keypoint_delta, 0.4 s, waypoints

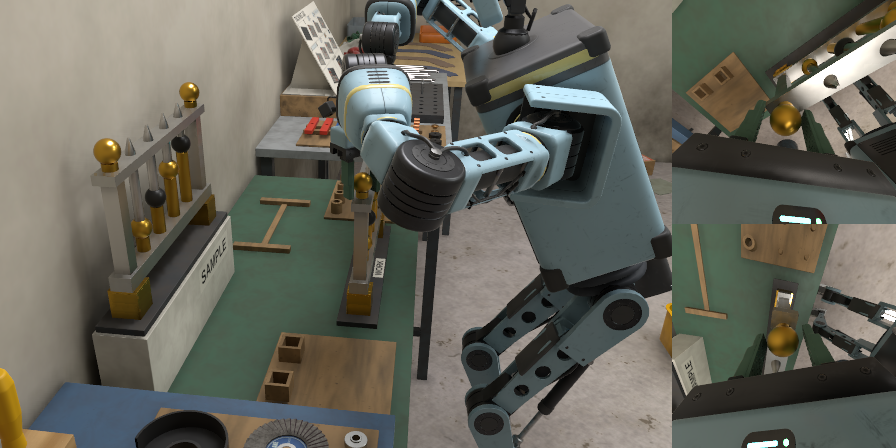R 99 449 1415, 0 100 0, 96 0 27, 51. L 50 451 1079, 0 100 1, 81 -1 59, 50. Base. Camera 718, 0 44 90, 100 0 0

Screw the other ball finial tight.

R500500499529500455469500546 L500500500449501533548500466 B500500500
